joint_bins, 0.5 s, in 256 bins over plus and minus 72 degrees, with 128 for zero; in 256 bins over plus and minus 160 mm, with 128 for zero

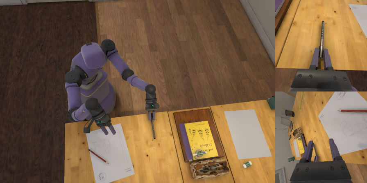R joints 110 45 -30 92 44 -111 -92, 523 -293 156, 74 -20 -64, -66 -36 -66, 44. L joints 95 -16 3 48 23 -74 148, 641 -51 18, 57 -61 -55, -73 -68 0, 13. Torso joints 30. Camera 729 -442 1140, -21 39 -90, 80 60 7

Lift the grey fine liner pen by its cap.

128 128 128 128 128 128 128 165 126 125 113 146 134 126 131 0 129
